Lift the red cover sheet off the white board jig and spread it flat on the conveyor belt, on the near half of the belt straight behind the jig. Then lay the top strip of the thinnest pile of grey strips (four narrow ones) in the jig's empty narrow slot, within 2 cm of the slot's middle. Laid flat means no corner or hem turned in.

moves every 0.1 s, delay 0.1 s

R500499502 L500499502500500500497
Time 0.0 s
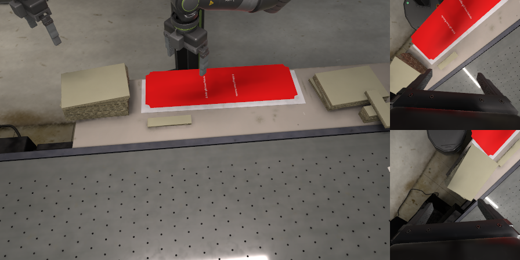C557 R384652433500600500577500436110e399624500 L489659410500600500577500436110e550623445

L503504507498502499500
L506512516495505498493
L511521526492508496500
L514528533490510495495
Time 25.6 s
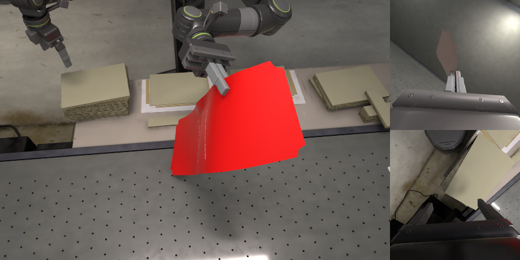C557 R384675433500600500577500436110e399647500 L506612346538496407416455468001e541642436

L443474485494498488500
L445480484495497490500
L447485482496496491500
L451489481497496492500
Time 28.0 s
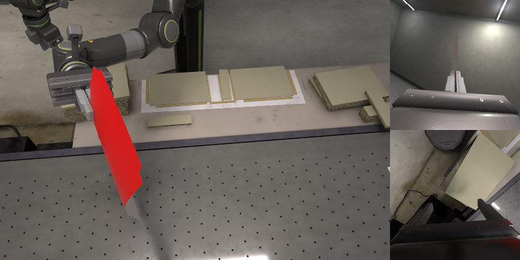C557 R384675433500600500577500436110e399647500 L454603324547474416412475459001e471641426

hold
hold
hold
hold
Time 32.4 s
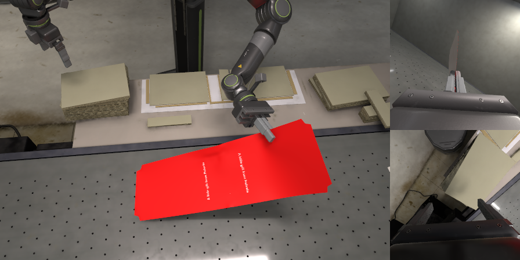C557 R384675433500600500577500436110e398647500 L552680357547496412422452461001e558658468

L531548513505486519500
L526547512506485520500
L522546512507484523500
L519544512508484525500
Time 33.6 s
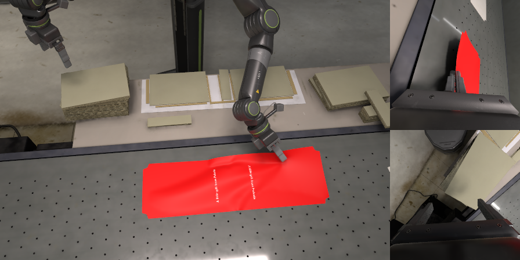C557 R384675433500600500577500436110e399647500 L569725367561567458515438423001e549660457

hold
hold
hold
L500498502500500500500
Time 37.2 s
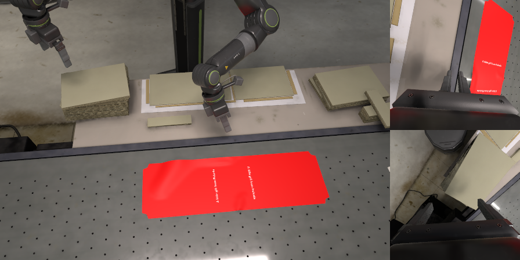C557 R384675433500600500577500436110e398646500 L520717393533591475518468407014e550663463

L445503517509505511503
L445505517510505511500
L446507517510504510500
L446508517509504510500
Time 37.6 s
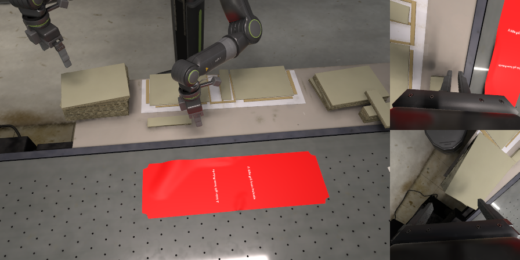C557 R384675433500600500577500436110e398646500 L496720400517598487515485402017e538671462

L448507516509504510500
L458505514507503509500
L470503511505503507500
L484501506
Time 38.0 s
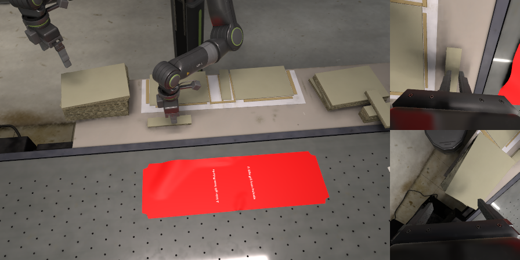C557 R383675433500600500577500436110e399646500 L475723406503600499511498401017e523677462

L495500503501500501500
L500499502
hold
hold
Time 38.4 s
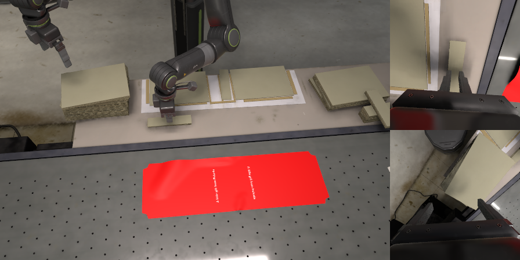C557 R384675433500600500577500436110e399646500 L473723407501600500510500401017e520678462

L500499501
hold
L500500500
hold
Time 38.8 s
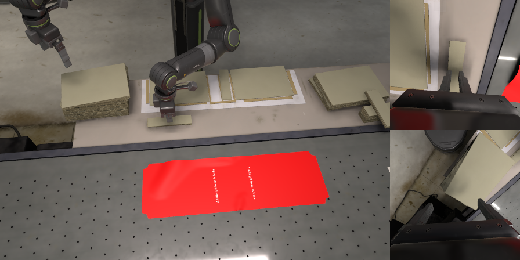C557 R384675433500600500577500436110e399646500 L473723407501600500510500401017e520678461

hold
hold
L501497491
L502494479
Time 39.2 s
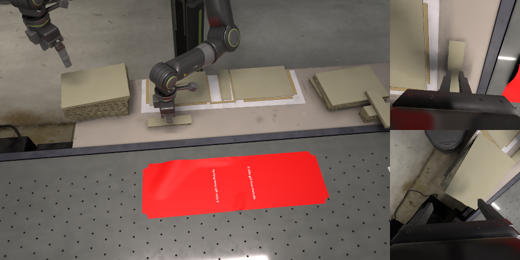C557 R384675433500600500577500436110e399646500 L473723405501600500510500401017e520677460

L503492468
L504491459
L505490455
L505491454
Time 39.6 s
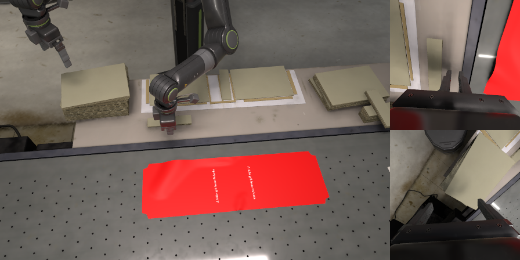C557 R384675433500600500577500436110e399646500 L474720387501600501510501401017e516670447

L505495453
L506499455
L506504461
L504508469
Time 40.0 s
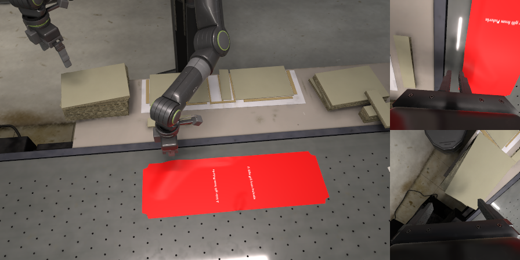C557 R384675433500600500577500436110e399647500 L477720367501600501510501401017e506659434

L502512481
L501513491
L501508498
hold
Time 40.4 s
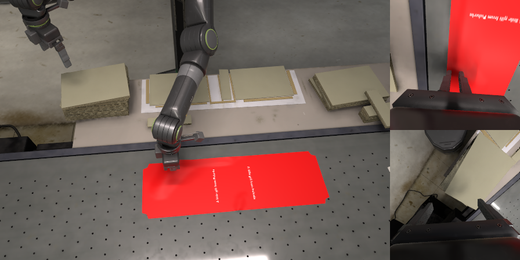C557 R384675433500600500577500436110e399647500 L477725361501600501510501401017e498653429

hold
hold
hold
hold
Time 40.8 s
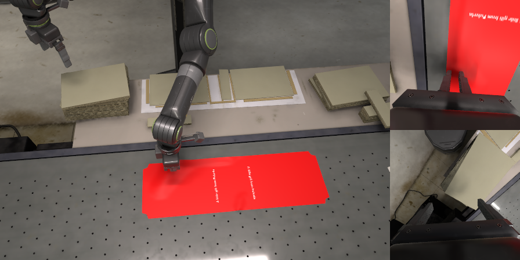C557 R384675433500600500577500436110e399647500 L477725361501600500510500401017e498654430

L500498504
hold
hold
L500497503
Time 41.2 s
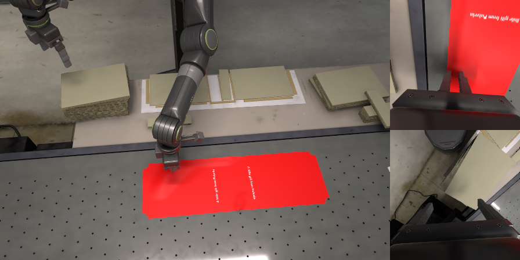C557 R384675433500600500577500436110e399647500 L477725361501600501510500401017e499654430

hold
hold
L500500502
L500503502
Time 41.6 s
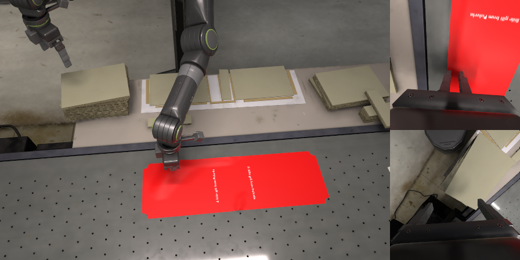C557 R384675433500600500577500436110e399647500 L478726361501600501510500401017e499654430

L499504502
L500503503
L500503503
L501504503
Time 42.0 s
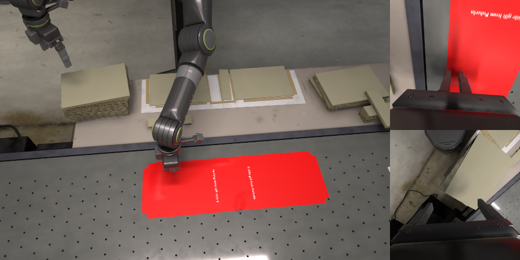C557 R384675433500600500577500436110e399647500 L477728361501600501510500401017e497654430

L500503503
L500502503
L500498503
hold
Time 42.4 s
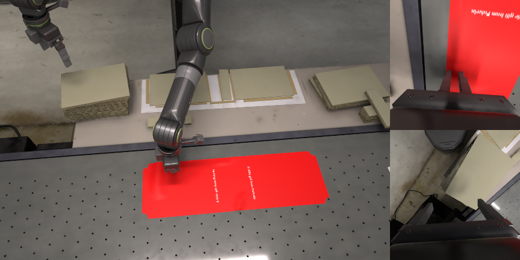C557 R384675433500600500577500436110e399647500 L477729361501600500510500401017e496653429

hold
hold
hold
hold
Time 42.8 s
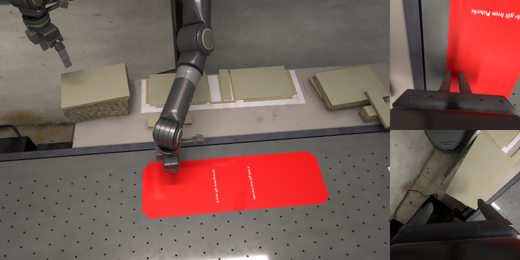C557 R384675433500600500577500436110e399647500 L477729361501600501510500401017e496653429

L493496502500500503500
L486495501499500505500
L481496501499500507500
L479497502499500508500
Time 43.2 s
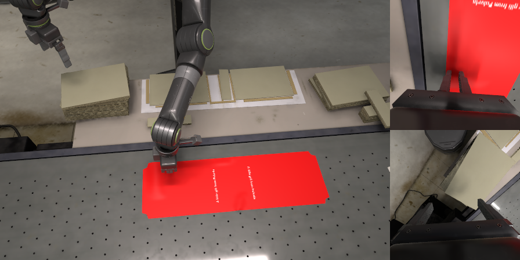C557 R384675433500600500577500436110e399647500 L473728360496600500510500401017e496653429

L478496502499500508500
L479497502499500507500
L479497501499500507500
L479496501499500508500
